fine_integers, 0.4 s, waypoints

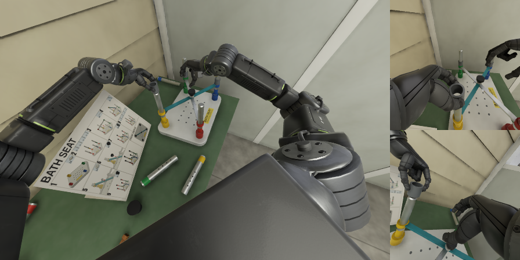R 564 -248 316, 30 25 -92, 94 8 33, 49, tips 12 9 104, 20 70 106, 5 69 105, -8 34 55, -18 33 50. L 601 -111 310, -26 -56 -79, -91 42 0, 28, tips 11 -18 104, 19 -57 105, 5 -59 105, -8 -36 47, -18 -35 43. Base. Camera 117 -37 654, 49 -28 -82, -49 -87 0
56361,-24782,31619,19984,22680,6055,4857,1243,858,10435,1981,7014,10561,502,6936,10550,-793,3429,5525,-1796,3297,4991,60128,-11123,30981,13684,-21461,4691,2777,1112,-1789,10431,1918,-5736,10482,515,-5915,10521,-814,-3592,4668,-1833,-3513,4252,0,0,0

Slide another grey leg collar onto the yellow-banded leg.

56356,-24783,31620,19980,22679,6044,4856,1249,855,10433,1977,6944,10562,499,6952,10553,-794,3431,5538,-1779,3299,4995,60168,-11160,29460,13643,-21727,4508,1237,1152,-3176,10138,1840,-5114,10320,511,-5266,10317,-826,-3517,4730,-1808,-3515,4254,-6,25,1
